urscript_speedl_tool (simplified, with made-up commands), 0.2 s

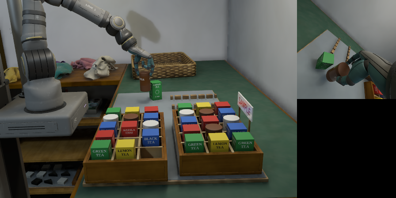R -27 279 1193, 0 100 0, 96 0 -29, 26, tips 13 13 104, 12 65 105, 6 38 54. Base. Camera 415, -1 31 95, 100 4 0

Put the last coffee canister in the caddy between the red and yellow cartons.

speedl(in_tool([-0.197, 0.120, -0.033, 0.01, 0.01, -0.51]), a=5)
rq_move(221)
set_thumb([0.000, 0.000, 0.000])
set_index([0.000, 0.000, 0.000])
set_middle([0.000, 0.000, 0.000])
set_base([0.000, 0.000, 0.00])
